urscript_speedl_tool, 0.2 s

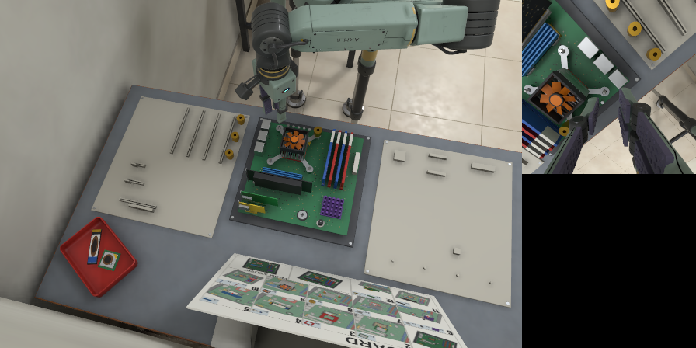R -20 801 537, 0 100 0, -53 0 85, 25. Base. Camera 1681, -6 90 43, 100 7 0

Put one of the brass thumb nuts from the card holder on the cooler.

speedl(in_tool([0.130, 0.161, 0.090, 0.00, -0.01, -1.27]), a=5)
rq_move(201)
set_base([0.000, 0.000, 0.00])
